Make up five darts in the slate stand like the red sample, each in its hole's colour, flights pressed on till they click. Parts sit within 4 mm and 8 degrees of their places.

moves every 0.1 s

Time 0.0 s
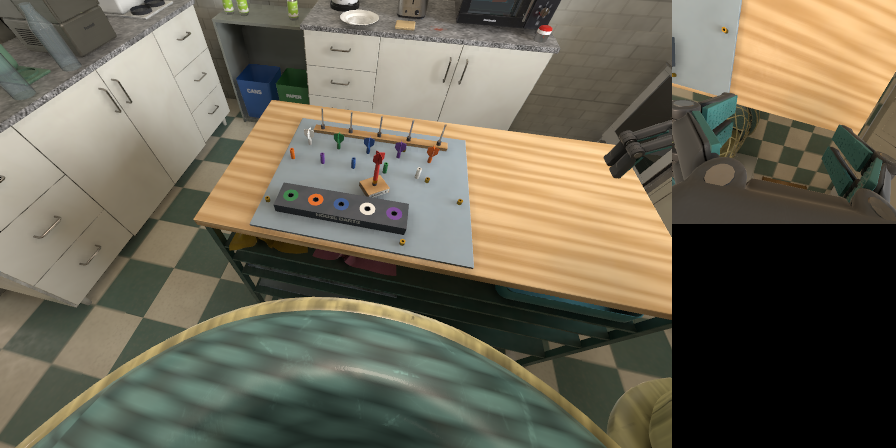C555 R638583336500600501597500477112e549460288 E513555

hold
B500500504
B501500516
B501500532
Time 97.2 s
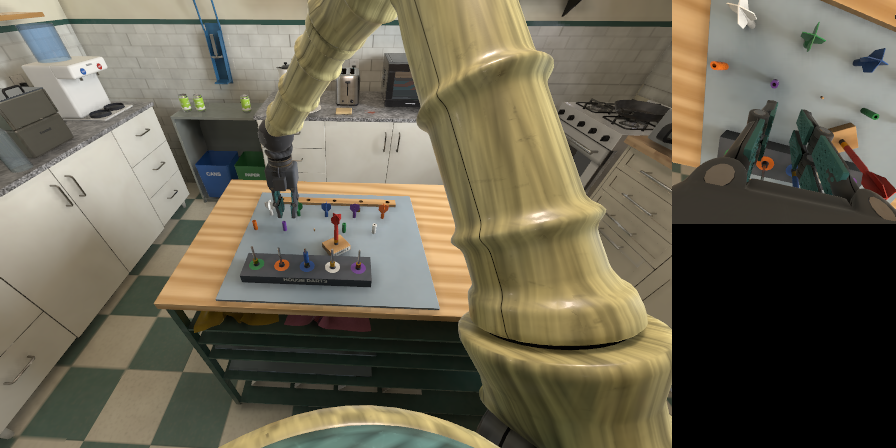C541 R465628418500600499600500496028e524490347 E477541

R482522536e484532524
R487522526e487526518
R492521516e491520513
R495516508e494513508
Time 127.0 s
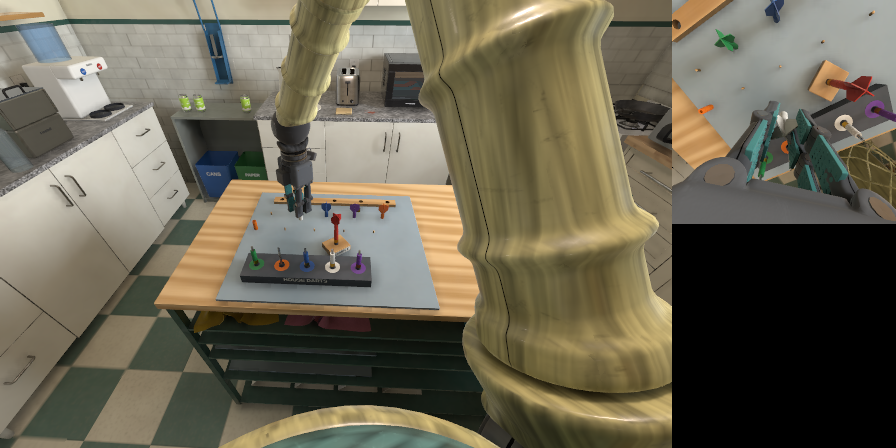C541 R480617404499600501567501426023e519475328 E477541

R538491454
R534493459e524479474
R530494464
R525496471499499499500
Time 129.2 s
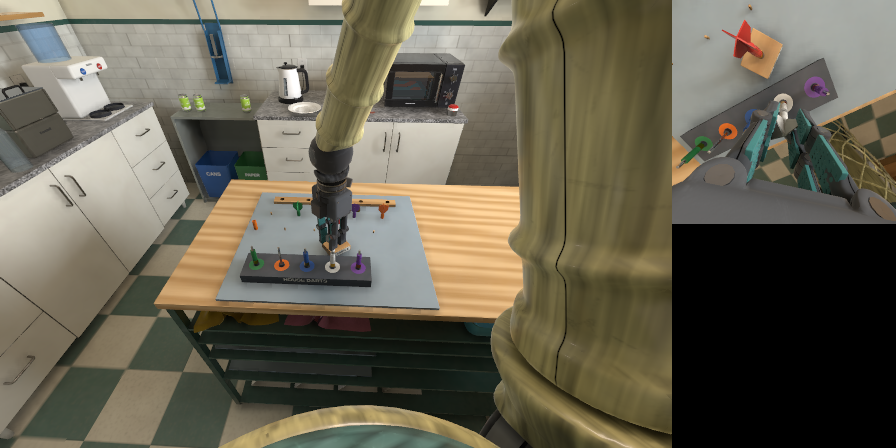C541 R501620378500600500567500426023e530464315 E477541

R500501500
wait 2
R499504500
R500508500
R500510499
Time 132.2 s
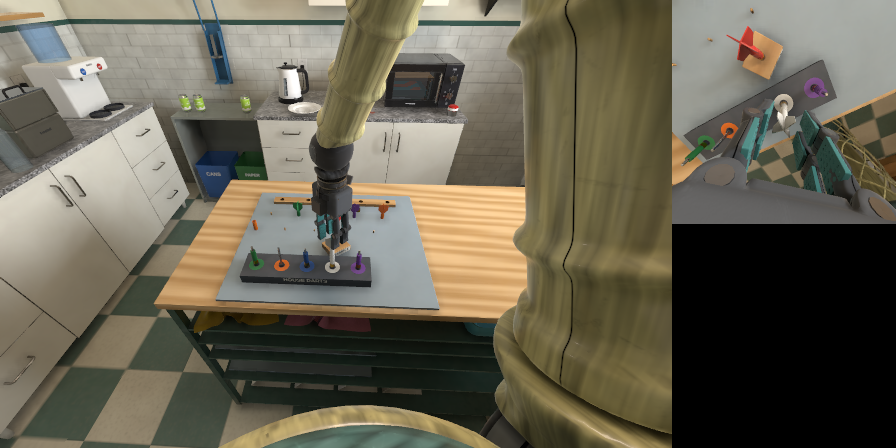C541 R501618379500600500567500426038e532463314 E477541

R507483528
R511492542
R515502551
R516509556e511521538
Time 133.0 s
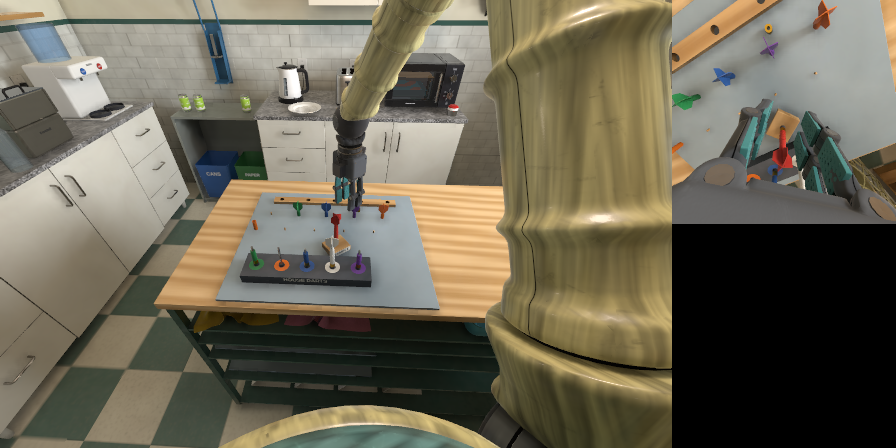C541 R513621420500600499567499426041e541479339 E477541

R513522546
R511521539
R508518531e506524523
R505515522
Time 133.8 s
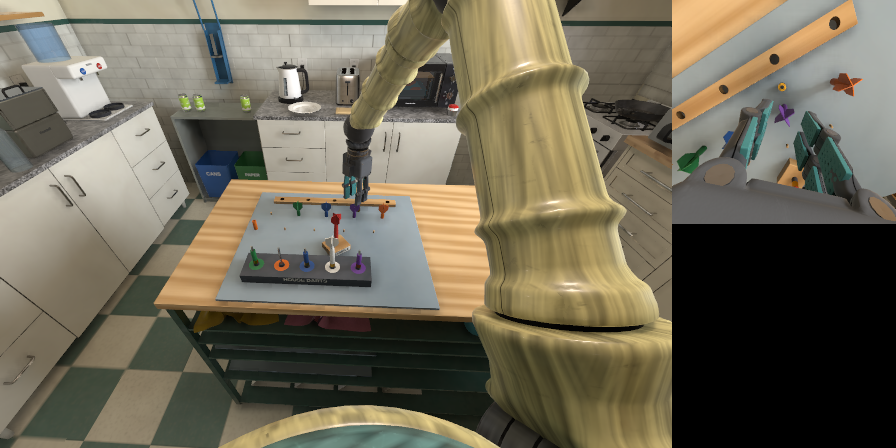C541 R520633442500600500567500426041e543495356 E477541

hold
R499500500
hold
hold
hold
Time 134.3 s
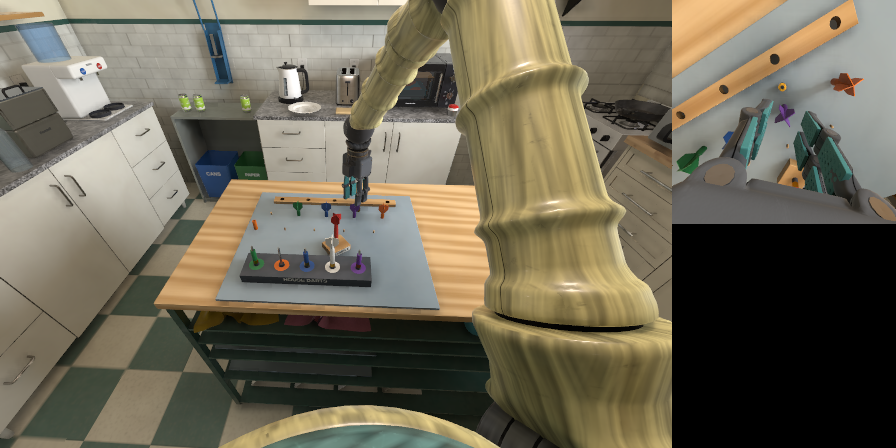C541 R520633442500600500567500426041e543495356 E477541

R500505499500500500493
R500512498500501500500
R500518499
R499519500
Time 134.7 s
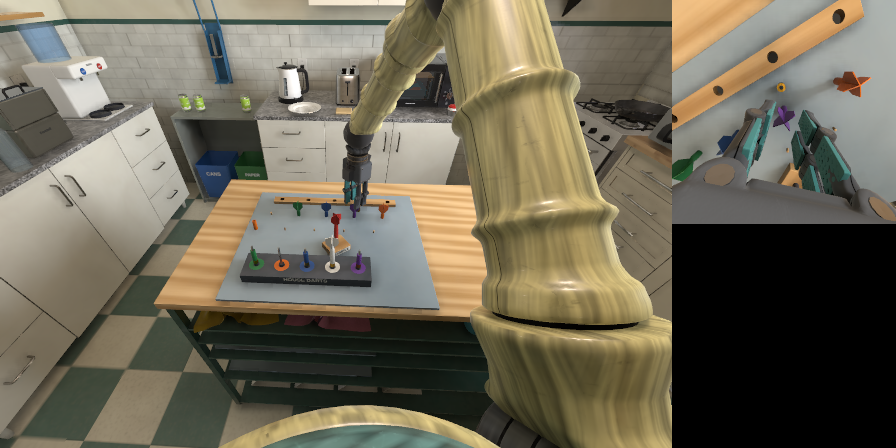C541 R520638442500600500566500425034e542498358 E477541

R499516500
R500512499
R500507499
R500504499
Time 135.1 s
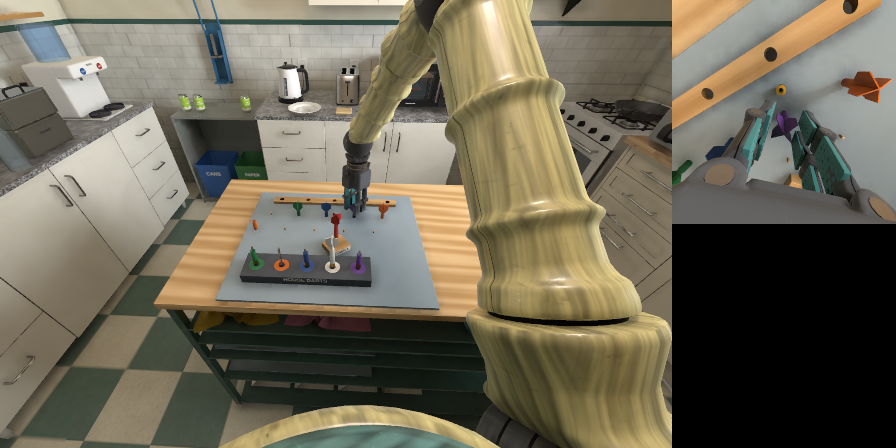C541 R520644442500600500566500425034e541501360 E477541

R500502500
hold
R500500500500500500466
hold
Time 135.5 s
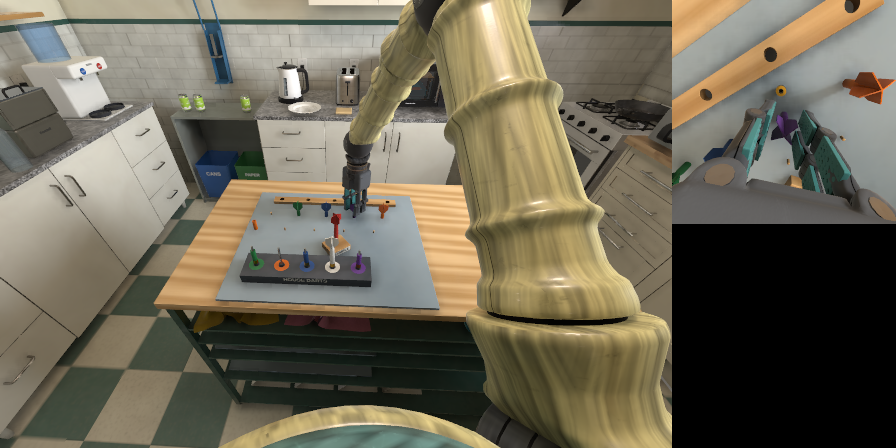C541 R520645442500600500566500425034e541501361 E477541

hold
hold
hold
hold
R499490499
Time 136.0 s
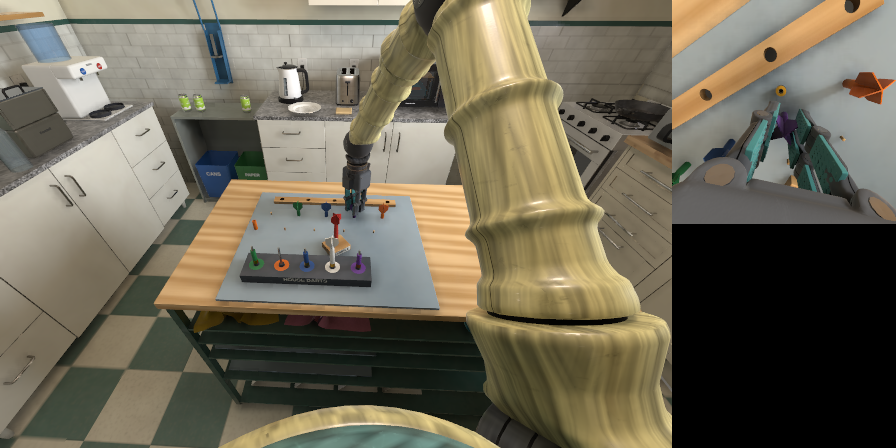C541 R520645442500600500566500425023e541501361 E477541

R499480498
R500474491
R500473482
R499472470
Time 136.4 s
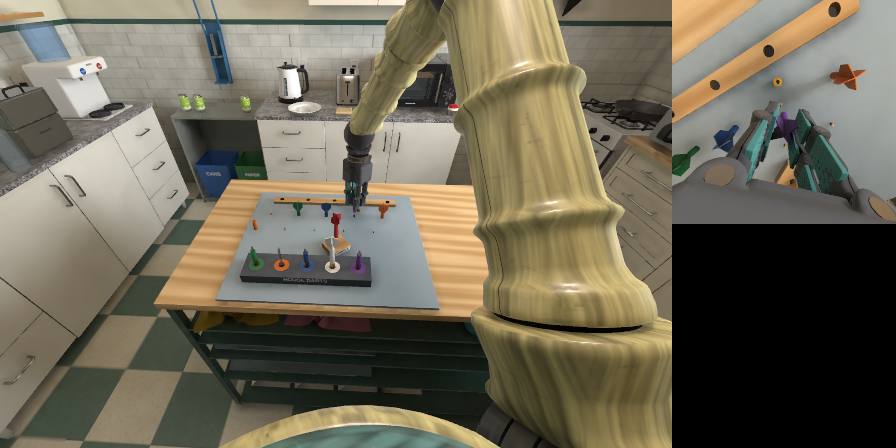C541 R520635438500600500566500425023e542493354 E477541

R499473458e505466469
R499475450e506465466
R500477447
R500480447499499500500
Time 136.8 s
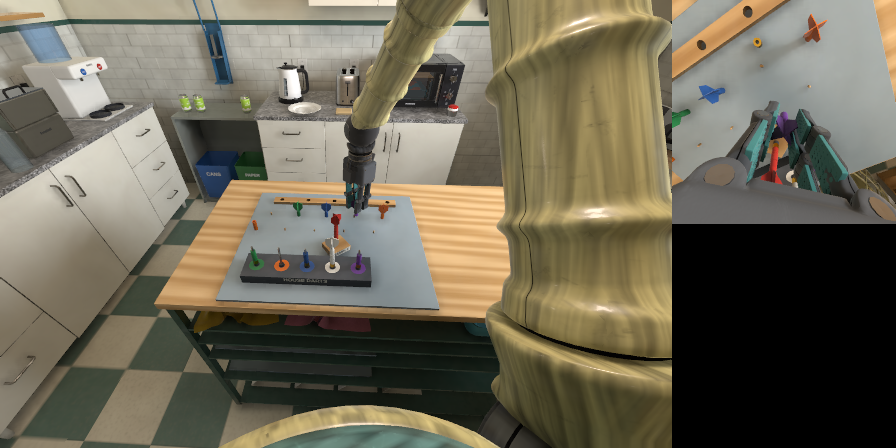C541 R519625420500600501566501425023e544478339 E477541

R499483447
R499484446
R500485448
R500488454e504481467
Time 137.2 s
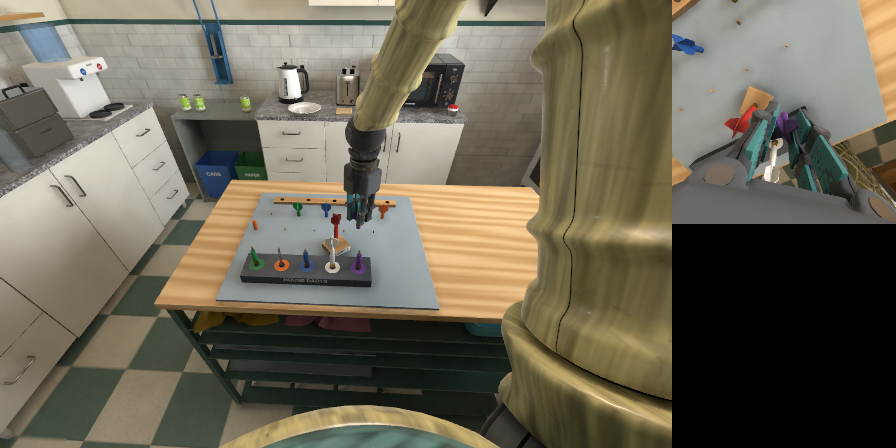C541 R519617394500600501567501426023e544466322 E477541

R500490461e505485472
R500493469e503488478
R499494476e502491483
R499496484e501495489
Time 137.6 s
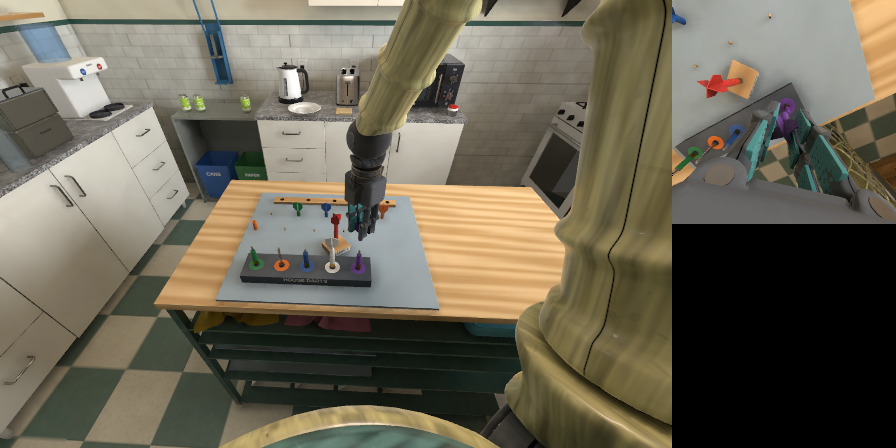C541 R519614380500600500567501426023e545461311 E477541

R499498490e501497493
hold
R500500499
hold
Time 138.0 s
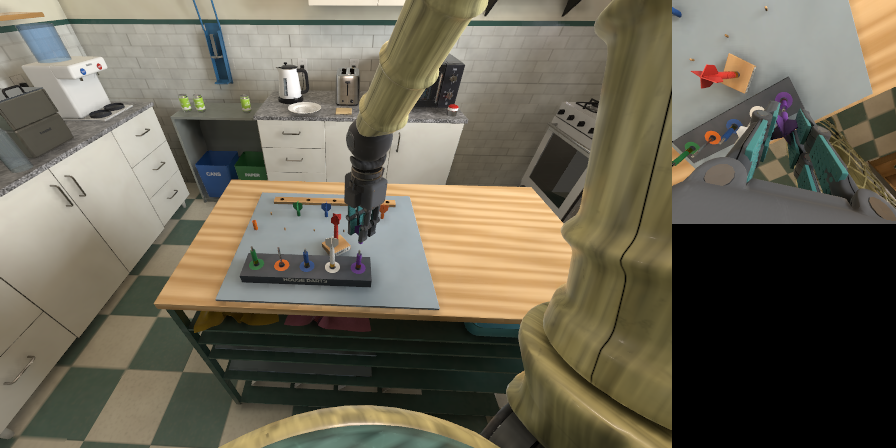C541 R519613377500600500567500426023e546460309 E477541

hold
hold
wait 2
R499507499
R499515498
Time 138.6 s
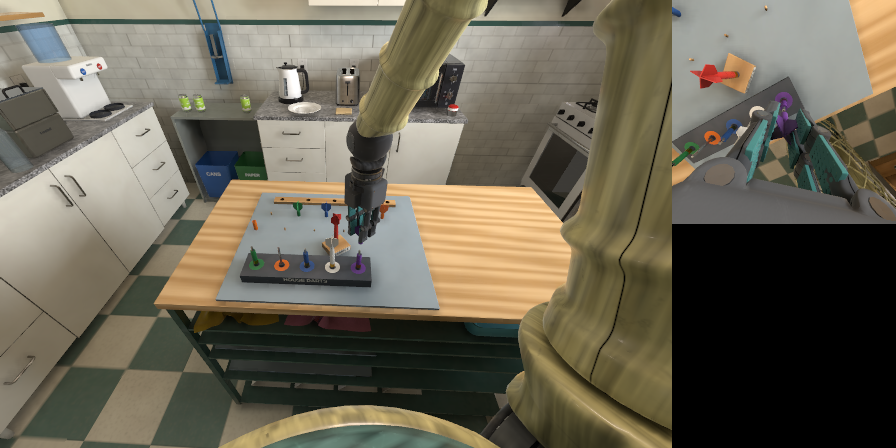C541 R519614377500600500567500426023e545460310 E477541

R499515499
R499511500500499500500
R500509499
R500507499
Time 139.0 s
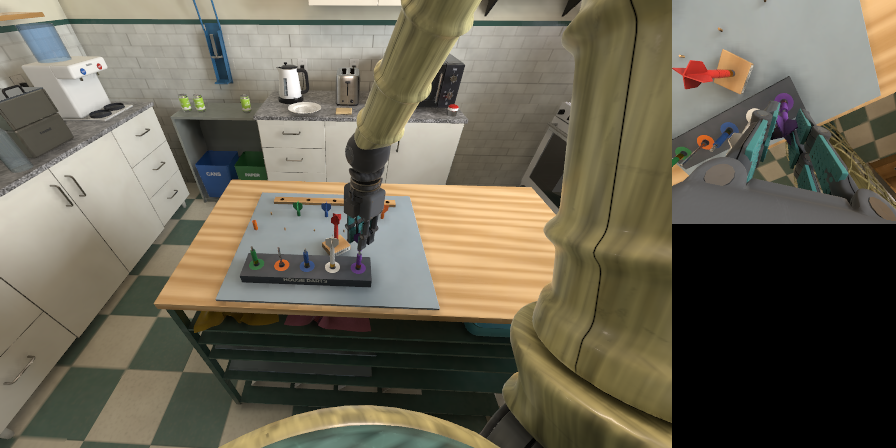C541 R519620377500600500568500426023e543462315 E477541

R500504500
hold
hold
R499504500
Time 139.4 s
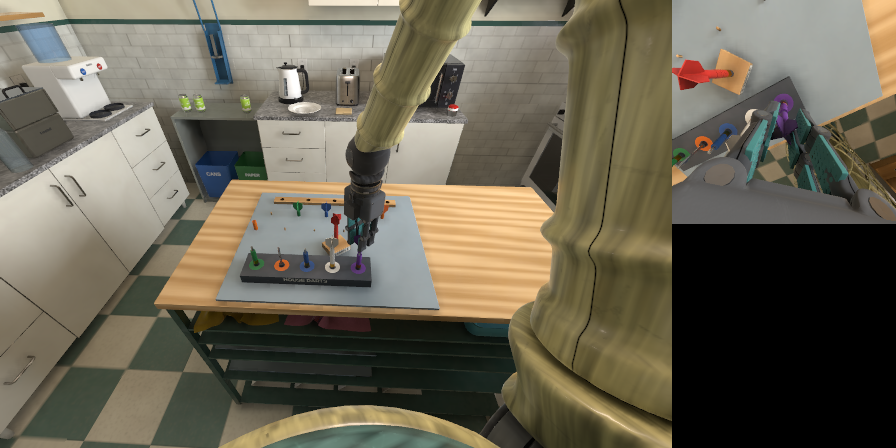C541 R519621377500600500568500426023e543463316 E477541

R499508500
R500509500
R500508500
R500508499
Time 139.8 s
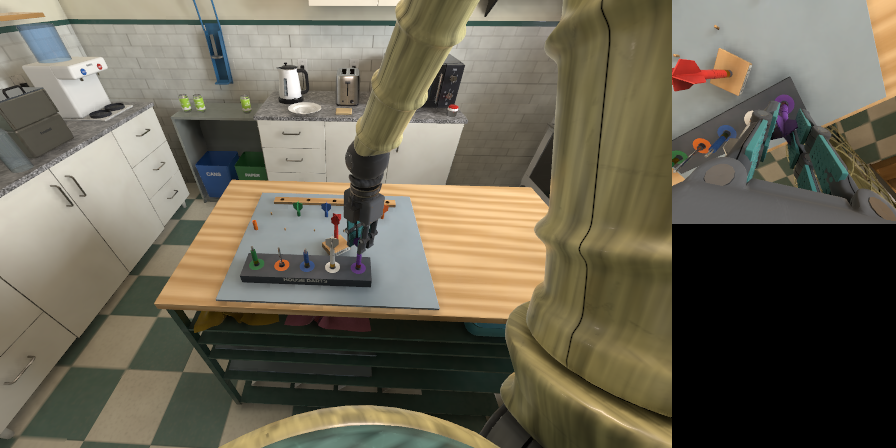C541 R519624377500600500568500426023e542464318 E477541

R500508499
hold
hold
R500501500
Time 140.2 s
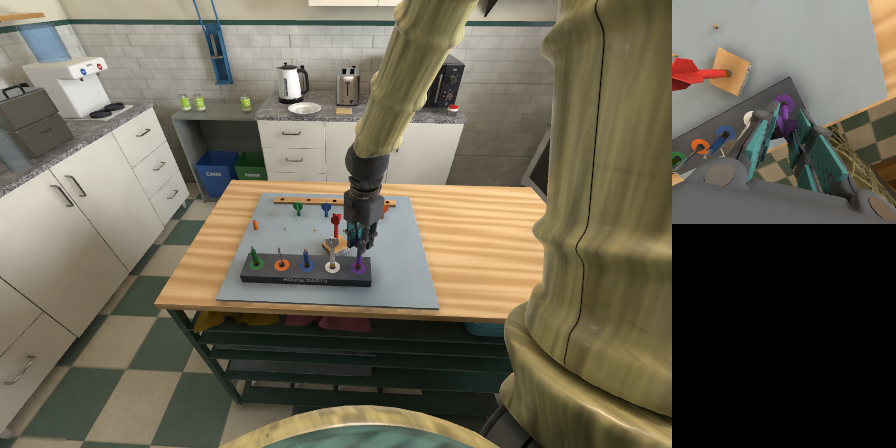C541 R519624377500600500568500426023e542464318 E477541

R500497500
R500495500
R500495500
hold
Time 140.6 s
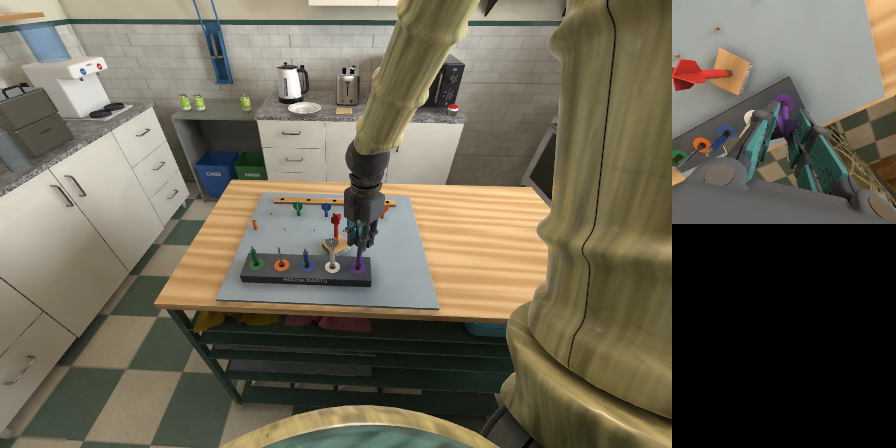C541 R519622377500600500567500426023e542463317 E477541

hold
hold
hold
R499502499
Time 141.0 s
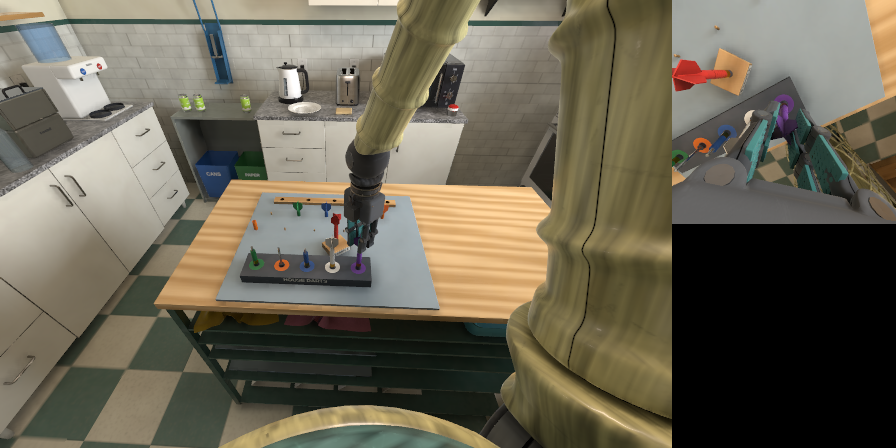C541 R519622377500600500568500426023e542463317 E477541

R499504499500500500514
R500504500
R500501500
hold
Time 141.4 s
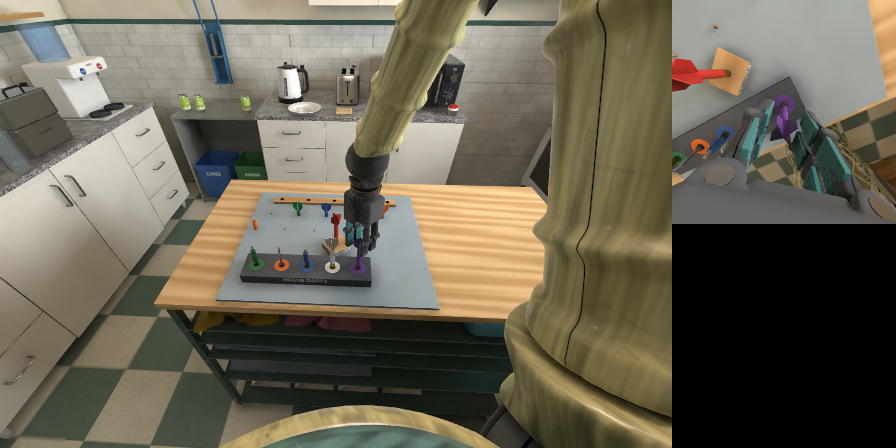C541 R519624377500600500567500426037e542464318 E477541

hold
hold
hold
R500492500
R500484500
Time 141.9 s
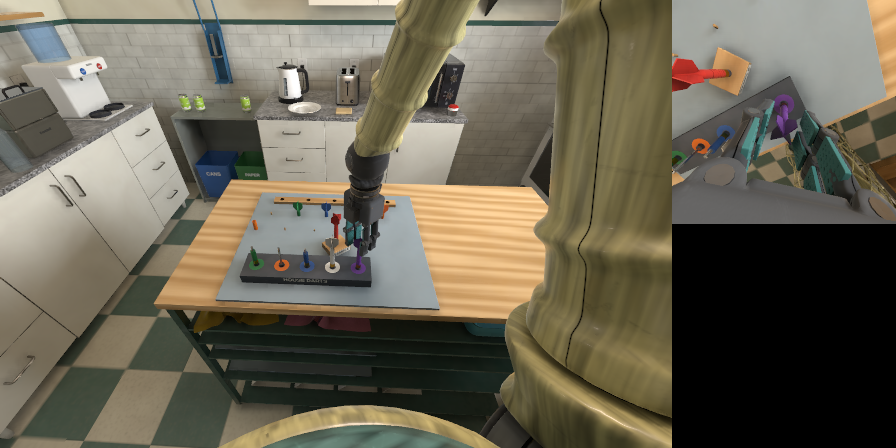C541 R519623377500600500567500426037e542463316 E477541

R500477503500501500500e508492485
R501475510500502499500e508493487
R503482523500507499500e502499498
R504492535500512500500e495506512
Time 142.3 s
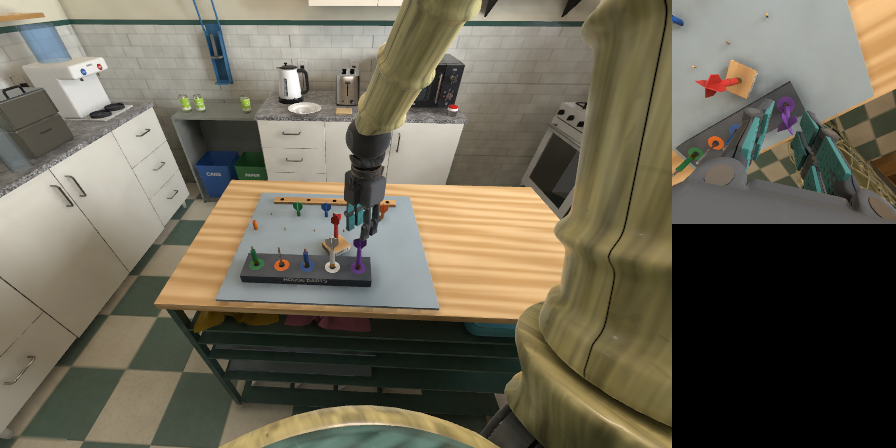C541 R520613382500600500564500423037e545461313 E477541

R505505546500517500500e489514527
R507515553500521500490e484522537
R507522555500525500500e479527541
R507526553501528500500e477530541
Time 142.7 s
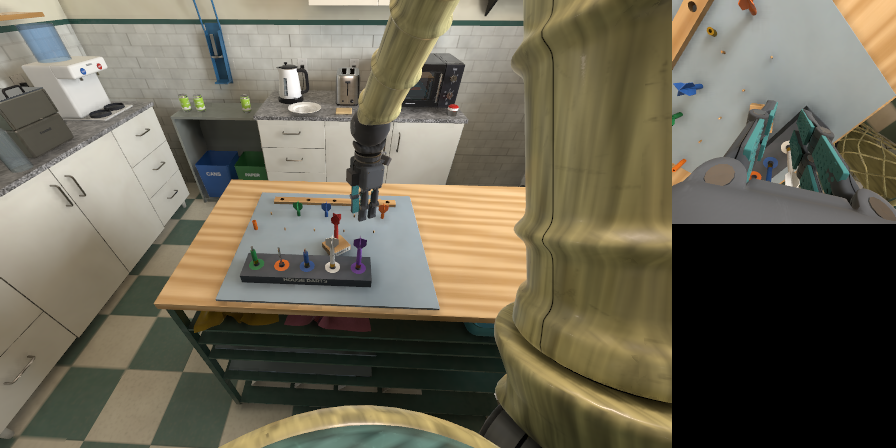C541 R522618404500600499537499407027e538470327 E477541

R507529552501530499500e476534541
R506530551501531499500
R506531550501531500500
R507532548501530500500
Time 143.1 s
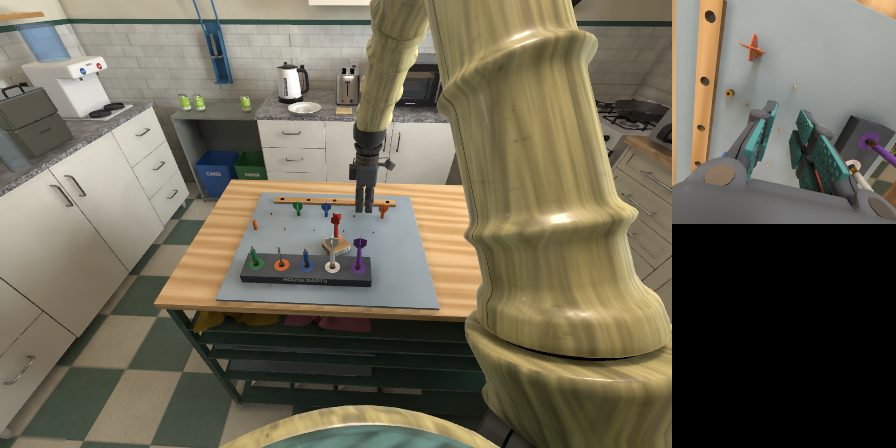C541 R526631427500600499491499400027e529486345 E477541

R506530543501527499500
R504525537501524499500
R503520529502521500500
R503516521502516500500
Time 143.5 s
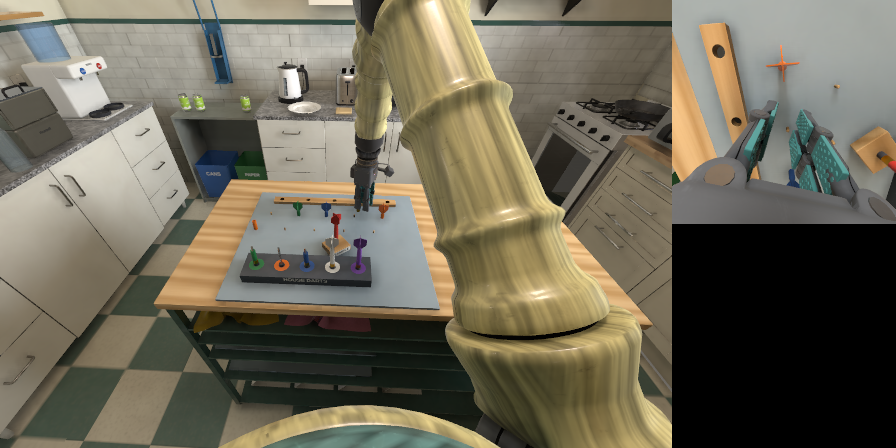C541 R528642443500600499455499411027e522502357 E477541

R503511514501510500500
R501506509501505500500
R500503504
hold
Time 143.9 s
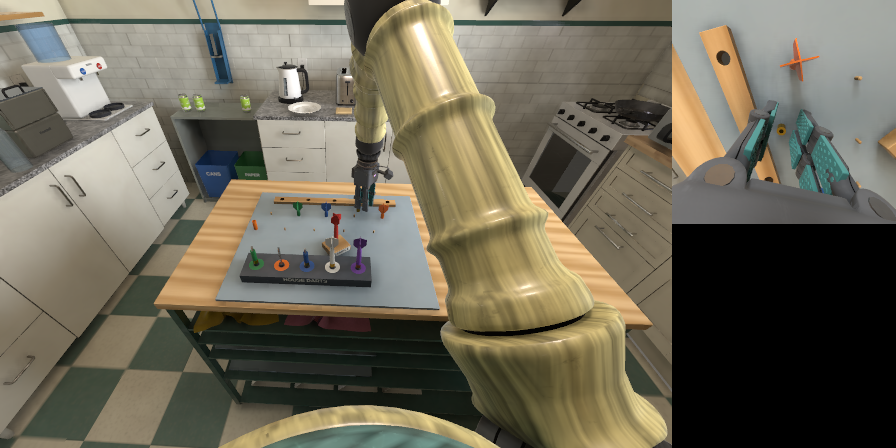C541 R528646448500600499446499416027e520507360 E477541

hold
hold
hold
R500505499500501500493
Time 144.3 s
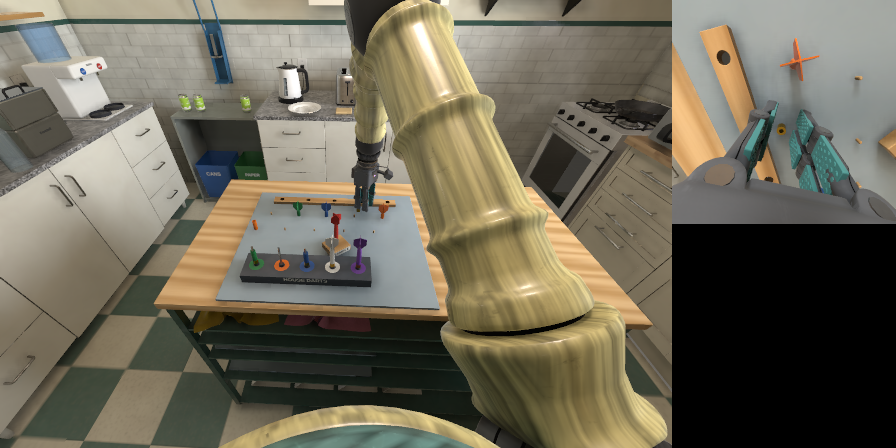C541 R528646448500600500446500416027e520507360 E477541

R499511498
R499513498
R500511499
R500507499
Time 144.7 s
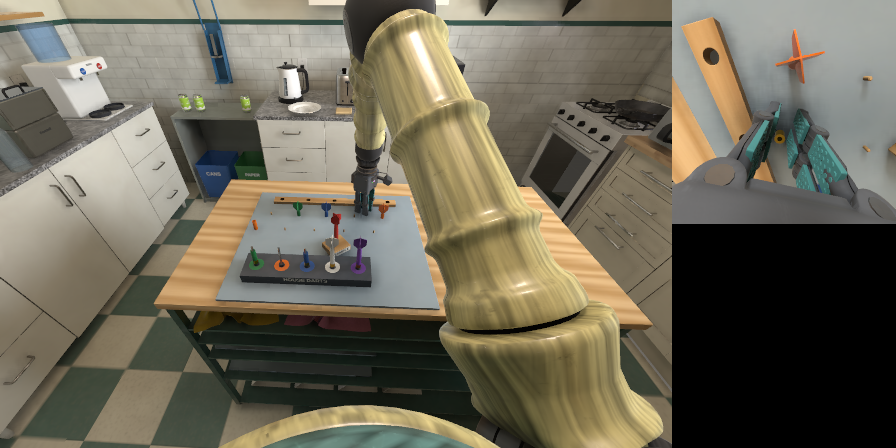C541 R528651448500600500445500416020e520509362 E477541

R499504499
R499501500
hold
R500499500500500500480
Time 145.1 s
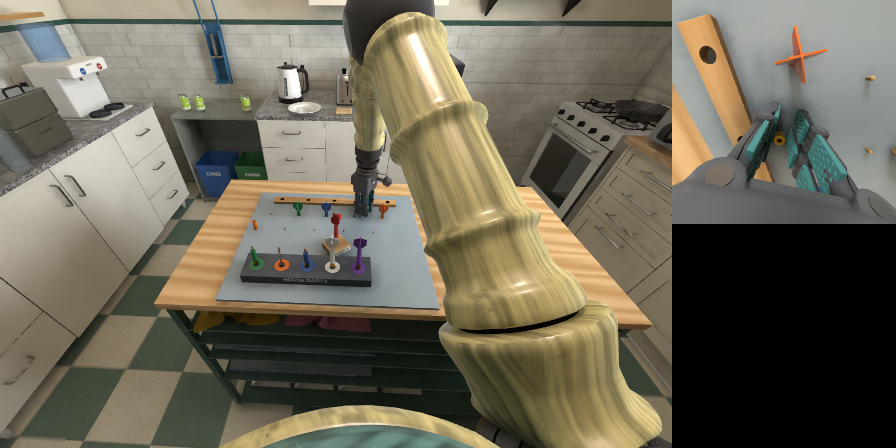C541 R528652448500600500446500416020e520510362 E477541

hold
hold
hold
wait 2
R500494500
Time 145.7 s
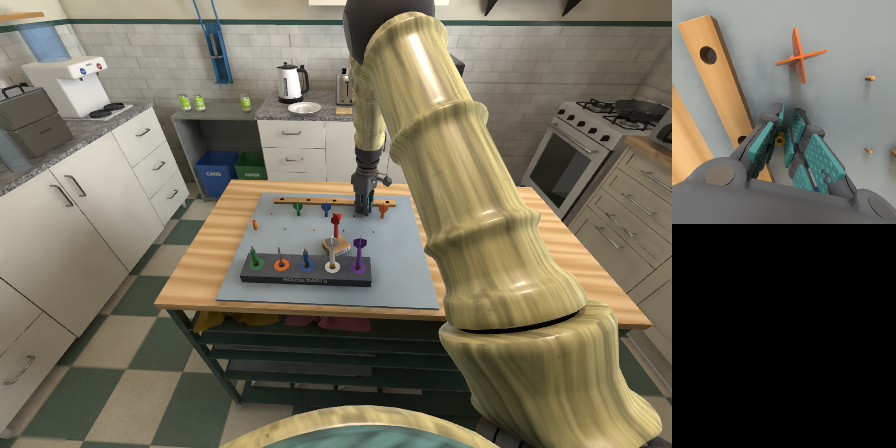C541 R528652448500600500445500416013e520510362 E477541

R499487499e502491495
R497479497e501486491
R495472493500498499500e498481486
R487465485500496499500e494473478
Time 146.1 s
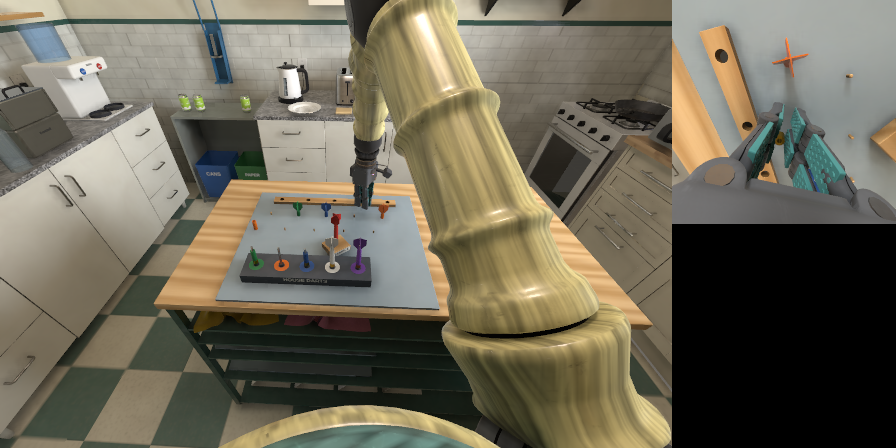C541 R526641446500600500447500415013e520504358 E477541

R478461476500493500500e490467471
R471461468500489500500
R467464462499486500500
R464469459499483500500
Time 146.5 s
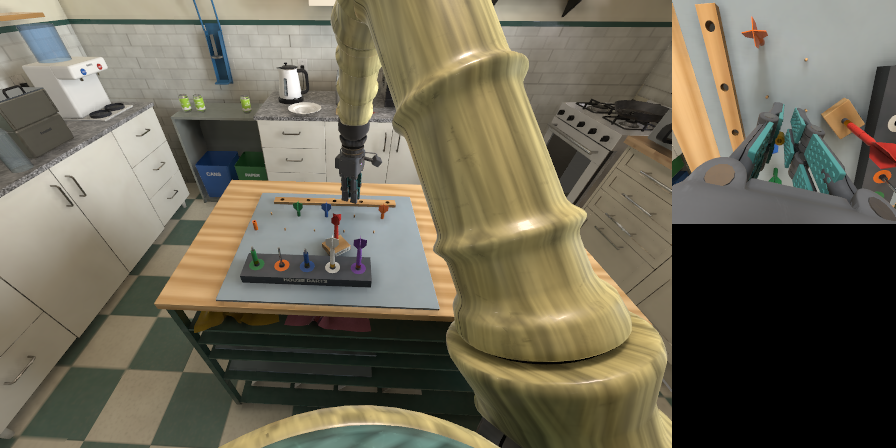C541 R513625431500600501463501407013e515489344 E477541

R463473458499481500500
R461478457499480500500
R460481456499478500500
R460484455499477500500e500479469
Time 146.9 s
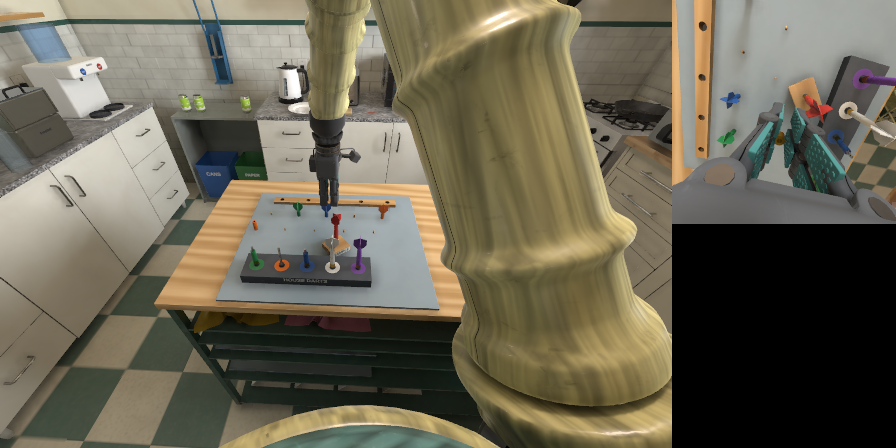C541 R496616412501600501495501400013e511477327 E477541

R459486455498478501500e501482471
R460490455498479501500e497485473
R460495456499479500500e496488475
R463501460500481500500e495492482
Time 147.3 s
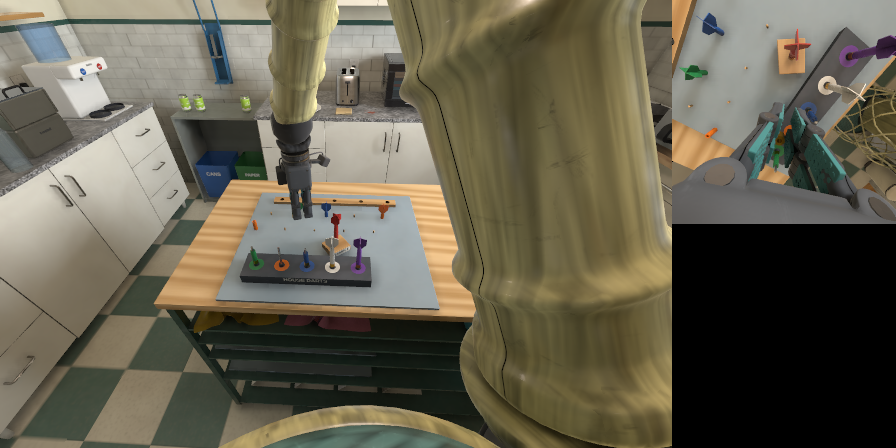C541 R479612392501600501527501404013e509470314 E477541

R469507465499484501500e495496489
R477513474499487501500
R485516484499490501500
R492514492499493501500
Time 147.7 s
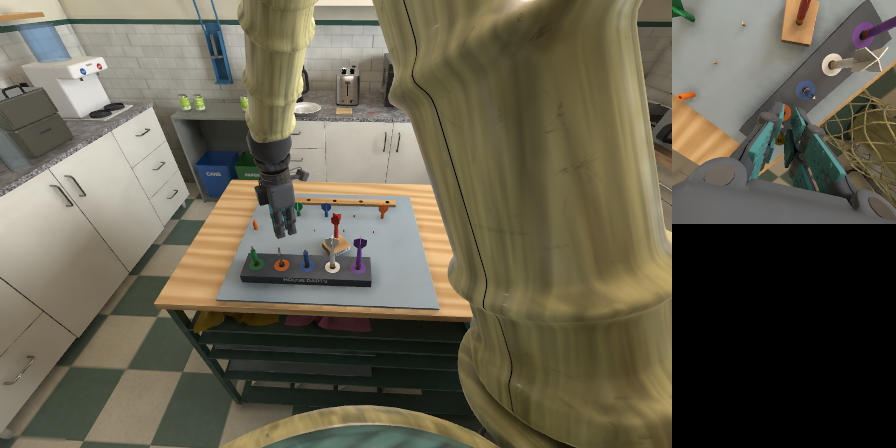C541 R470618382500600500544500410013e506470311 E477541

R497510496
R500505499500499500500
hold
R499500500
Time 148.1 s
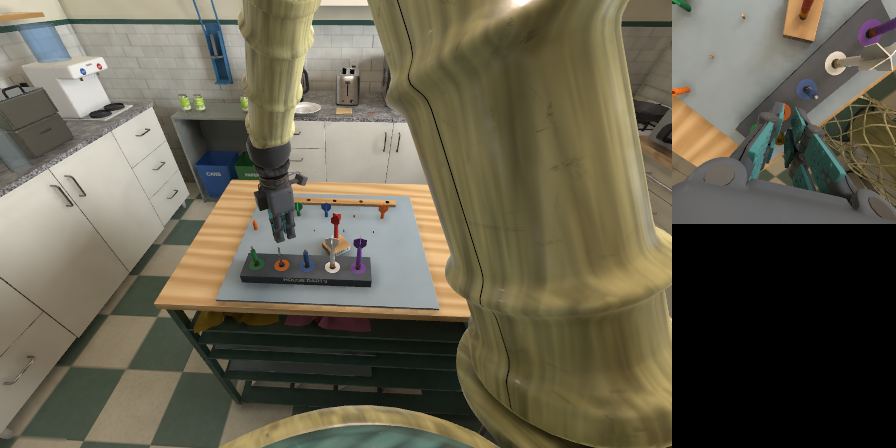C541 R469620382500600500546500411013e505471313 E477541

hold
hold
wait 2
R500507499
R500514498
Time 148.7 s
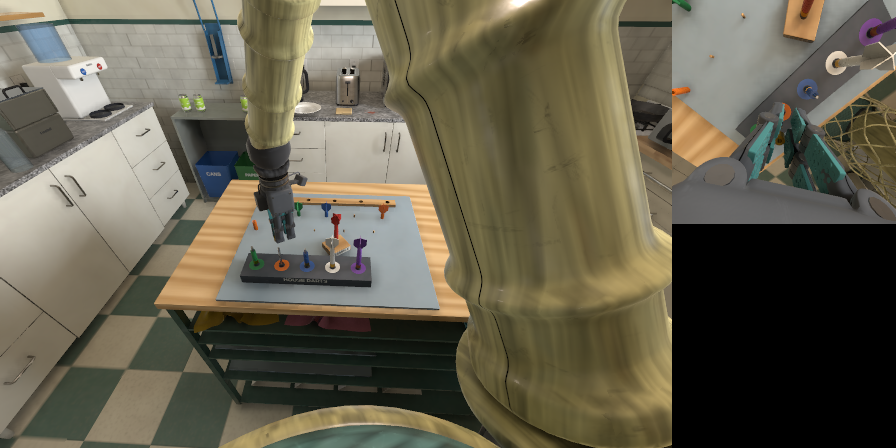C541 R469621382500600500546500411013e505471313 E477541

R500515499
R500511499
R500509499
R500508499
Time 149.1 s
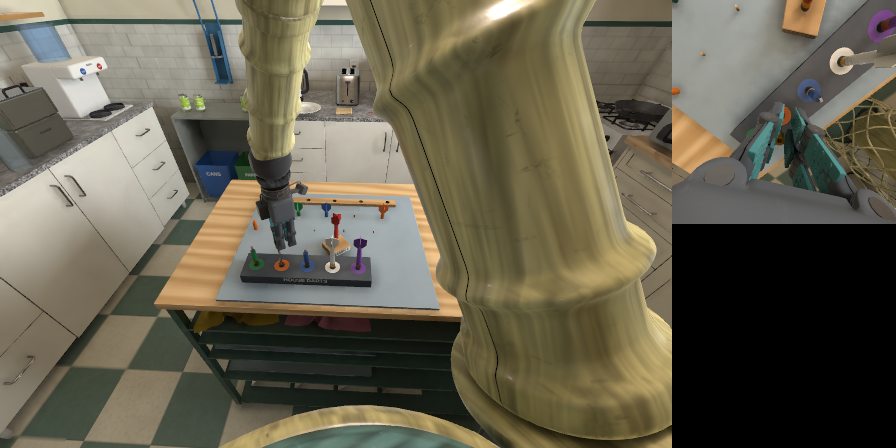C541 R469627381500600500546500411013e503474316 E477541

hold
R500501500
hold
hold
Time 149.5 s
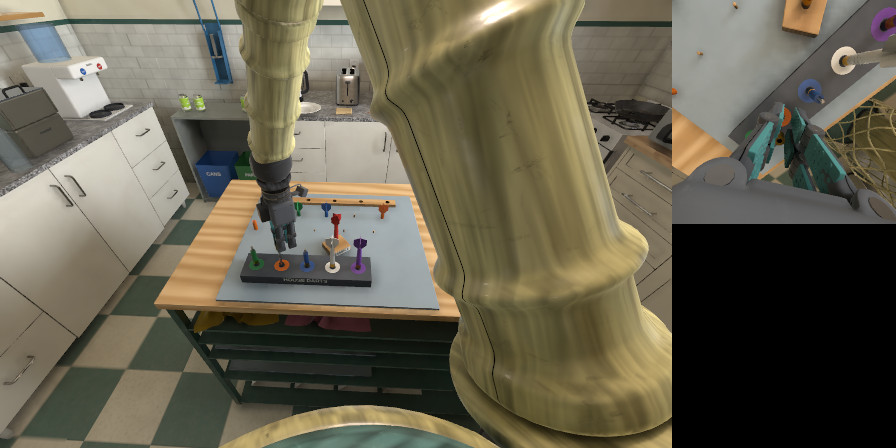C541 R469628381500600500546500411013e502474317 E477541

R500506500
R500513500
R500520500
R500523500
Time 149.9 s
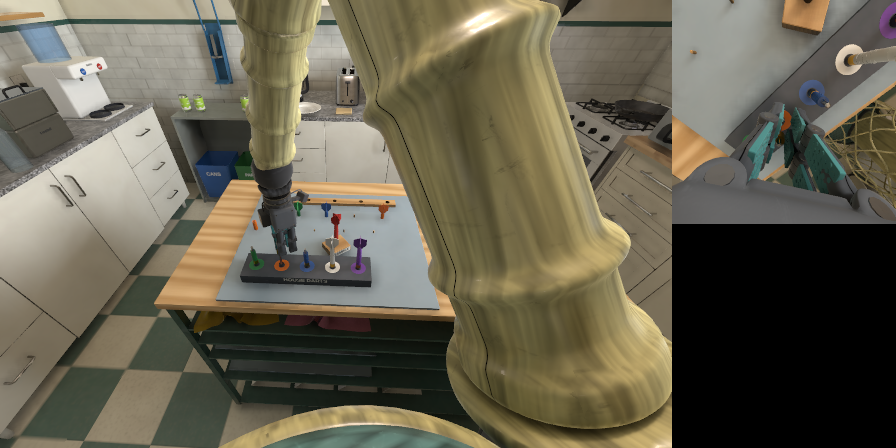C541 R469633381500600500546500411013e501477320 E477541

R500522500
R500519499
R499513499
R499507500500500500513
